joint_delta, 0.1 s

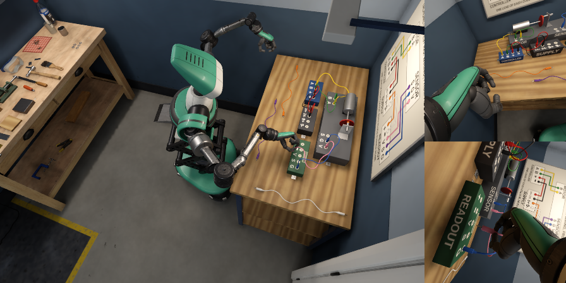R joints 115 58 -111 125 15 -69 23, 597 -216 116, 65 -63 -43, 71 70 4, 0, tips 17 37 106, 19 54 108, 7 45 63, -10 43 56, -22 42 51. L joints 131 101 -86 116 102 -82 29, 420 388 229, 0 -34 -94, -100 -8 3, 9, tips 17 -30 107, 18 -64 108, 6 -43 75, -10 -40 66, -22 -39 60. Torso joints 182. Base. Camera 367 -881 1347, -16 48 -86, 99 12 -11

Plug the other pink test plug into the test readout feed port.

R483486495457459519501500t501505497i501496498m500500500r500500500l501500501 L500500500500500500500499t500500500i500500500m500500500r500500499l501500500 B500500500
